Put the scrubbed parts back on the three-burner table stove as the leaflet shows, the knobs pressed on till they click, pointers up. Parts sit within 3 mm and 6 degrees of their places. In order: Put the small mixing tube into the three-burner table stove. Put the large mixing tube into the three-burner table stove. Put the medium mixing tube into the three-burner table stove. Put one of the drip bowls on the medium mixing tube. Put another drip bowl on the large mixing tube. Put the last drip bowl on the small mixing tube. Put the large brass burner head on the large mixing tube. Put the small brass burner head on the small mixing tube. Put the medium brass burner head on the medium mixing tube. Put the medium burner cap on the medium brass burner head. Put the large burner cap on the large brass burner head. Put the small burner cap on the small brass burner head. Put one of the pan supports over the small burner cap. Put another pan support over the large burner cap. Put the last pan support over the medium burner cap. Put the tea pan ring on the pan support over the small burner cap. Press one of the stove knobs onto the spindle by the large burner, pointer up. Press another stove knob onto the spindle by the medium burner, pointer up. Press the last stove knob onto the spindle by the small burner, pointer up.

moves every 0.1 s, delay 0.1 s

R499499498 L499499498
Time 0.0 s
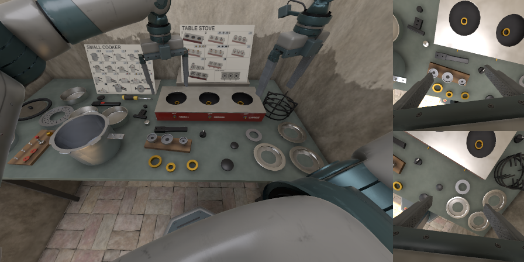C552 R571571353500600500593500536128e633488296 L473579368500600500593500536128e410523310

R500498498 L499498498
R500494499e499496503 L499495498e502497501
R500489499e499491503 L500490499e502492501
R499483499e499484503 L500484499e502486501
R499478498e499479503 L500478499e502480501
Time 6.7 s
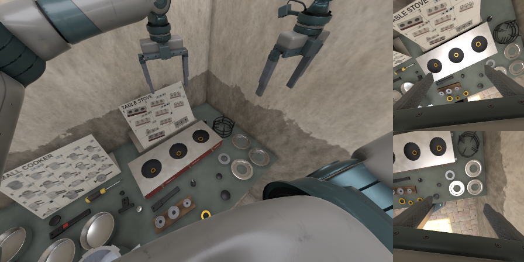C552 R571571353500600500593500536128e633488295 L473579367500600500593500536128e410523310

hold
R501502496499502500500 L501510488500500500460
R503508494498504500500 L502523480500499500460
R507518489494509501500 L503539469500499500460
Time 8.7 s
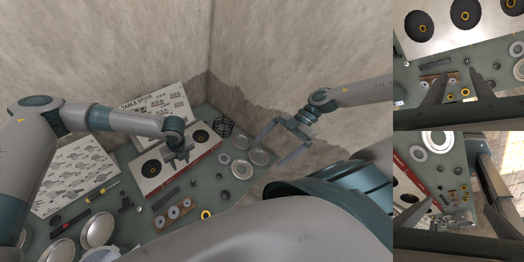C552 R574629319444578470519477405128e647512295 L483652311499600500583500555054e400566309

R477534508481549501500 L507558453500494499500
R477534513481549501500 L507557452500494499500
R478534518481549502500 L507557453500495499500e512553487
R478533522480549502500 L508557453500496500500e514552486
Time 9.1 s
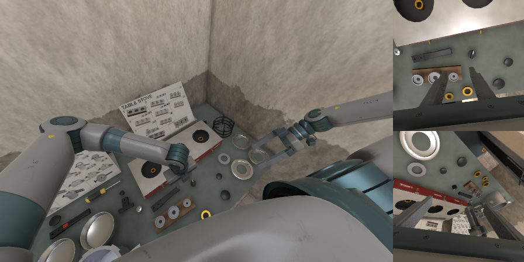C552 R567640322432572488470457415128e650522297 L485671297500600500580500560054e403584306

R479533526480549503500 L507556455500497500500e515551484
R480533529480548503500 L506551461e513546483
R481532531480547504500 L504543470e509537485
R483529529482543504500 L502528481
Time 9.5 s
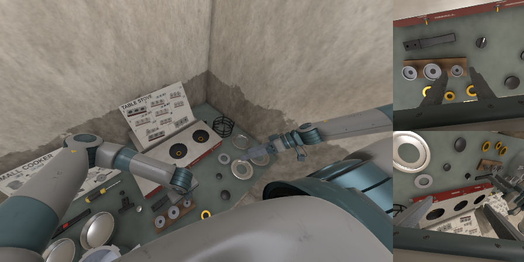C552 R560650331429569508436440452128e652536298 L487687284500600500578500562054e407599301

R485525526484538504500 L501515490
R487521524486534504500
R489518521487530504500
R490516519489526504500
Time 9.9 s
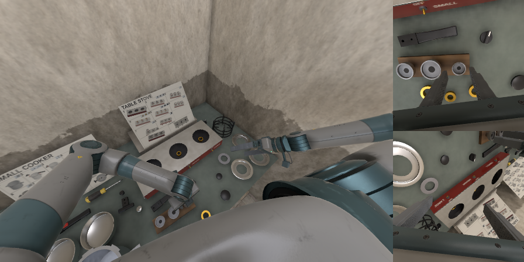C552 R556658340432569524427432491128e654549298 L488691282500600500578500562054e408602300

R491514517490524504500
R491513517491523503500
R490515520489527504500
R487518525486535506500
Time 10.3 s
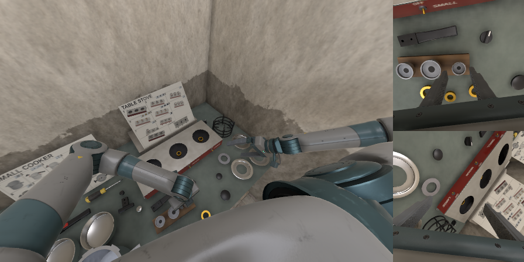C552 R553663346437570533431430518128e653557299 L488691282500600500578500562054e408602300

R484521529482541509500
R482522531481545510500e484549516
R481521530480547511500
R479519528480547511500
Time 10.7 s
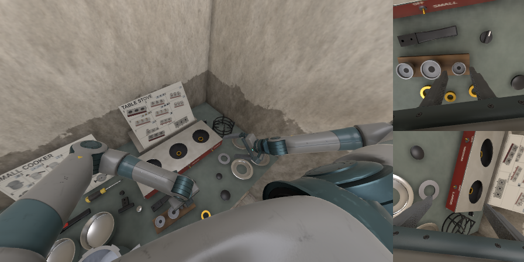C552 R548670355448572545456432558128e649572303 L488691282500600500578500562054e408602300

R478517524480547511500
R476514521480547512500
R475511517479547512500
R473507514479547512500
